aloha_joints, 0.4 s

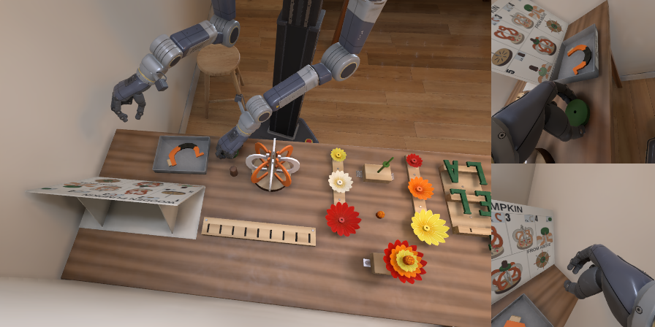R joints 41 7 -30 104 -27 -63 48, 506 -382 241, 33 -13 -93, 57 -76 31, 21, tips 16 29 124, 23 65 126, 7 64 125, -10 40 66, -21 40 59. L joints -36 13 -7 63 2 -39 -1, 411 -103 15, 0 0 -100, -73 68 0, 54, tips 15 -12 124, 24 -81 125, 6 -80 125, -10 -41 66, -21 -39 60. Torso joints 754. Base. Camera 834 150 908, -39 -18 -90, -35 94 -4
[-0.631, 0.220, -0.115, 1.102, 0.040, -0.677, -0.021, 0.56, 0.015, -0.012, 0.124, 0.024, -0.081, 0.125, 0.006, -0.080, 0.125, -0.010, -0.041, 0.066, -0.021, -0.039, 0.060, 0.712, 0.126, -0.519, 1.817, -0.467, -1.096, 0.830, 0.22, 0.016, 0.029, 0.124, 0.023, 0.065, 0.126, 0.007, 0.064, 0.125, -0.010, 0.040, 0.066, -0.021, 0.040, 0.059, 0.754, 0.000, 0.000, 0.000]

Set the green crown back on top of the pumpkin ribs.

[-0.629, 0.219, -0.115, 1.131, 0.040, -0.704, -0.021, 0.38, 0.018, -0.049, 0.115, 0.022, -0.061, 0.122, 0.006, -0.061, 0.120, -0.010, -0.041, 0.060, -0.020, -0.040, 0.056, 0.712, 0.126, -0.519, 1.817, -0.467, -1.096, 0.830, 0.22, 0.015, 0.028, 0.125, 0.024, 0.065, 0.126, 0.007, 0.065, 0.125, -0.010, 0.040, 0.066, -0.022, 0.040, 0.059, 0.754, 0.000, 0.000, 0.000]
